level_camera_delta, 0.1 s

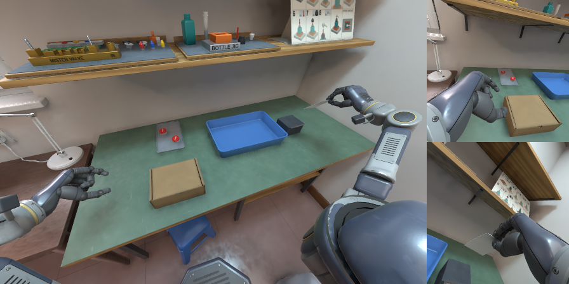R 516 310 581, -15 62 77, -11 -79 60, 0, tips 15 40 124, 23 51 125, 7 52 125, -11 43 56, -22 42 51. L -326 383 223, 58 67 46, 47 17 -86, 26, tips 15 -18 124, 15 -76 125, 6 -43 74, -10 -40 66, -21 -39 60. Base. Head -16 44. Camera 624, 0 70 72, 100 0 0

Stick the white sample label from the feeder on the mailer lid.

R497496496501500500501t501506498i499497498m500497499r500500500l500500500 L497499496500500500501t500501500i500500500m500500500r500500500l500500500 B462534508
